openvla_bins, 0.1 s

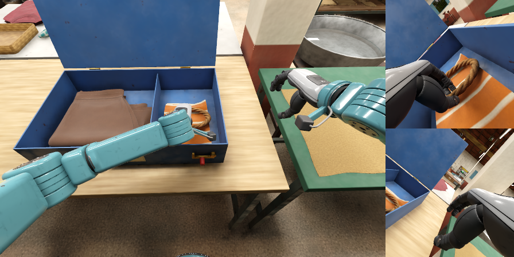R 220 -71 481, -13 29 95, -8 -96 28, 60, tips 15 9 124, 21 84 125, 4 84 125. L -24 -8 648, 0 45 89, 2 89 -45, 10, tips 15 -34 123, 20 -58 124, 4 -58 125. Base. Head 0 52. Camera 548, 0 -61 -79

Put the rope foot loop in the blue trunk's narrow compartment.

128 128 128 128 128 128 160 128 128 128 128 128 128 128 128 128 128 128 129 128 128 128 1 128 128 128 128 128 128 128 128 128 128 128 128 128 128
